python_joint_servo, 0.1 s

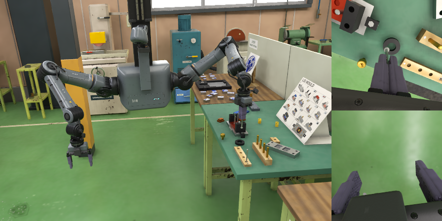R joints -36 127 8 124 -46 7 142, 363 -393 782, 0 0 -100, 0 -100 0, 94. L joints -4 127 -1 111 -69 32 37, 377 500 972, 1 0 -100, 99 17 1, 5. Torso joints 268. Base. Camera 1717 -99 1574, -92 12 -36, 15 99 -4
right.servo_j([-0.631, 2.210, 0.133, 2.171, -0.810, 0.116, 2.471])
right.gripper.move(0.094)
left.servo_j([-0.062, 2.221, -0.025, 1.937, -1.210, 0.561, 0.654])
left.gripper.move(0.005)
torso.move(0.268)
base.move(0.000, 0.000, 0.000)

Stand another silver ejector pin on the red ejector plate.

right.servo_j([-0.632, 2.211, 0.133, 2.171, -0.811, 0.115, 2.472])
left.servo_j([0.163, 2.244, -0.232, 2.031, -1.219, 0.572, 0.597])
left.gripper.move(0.000)
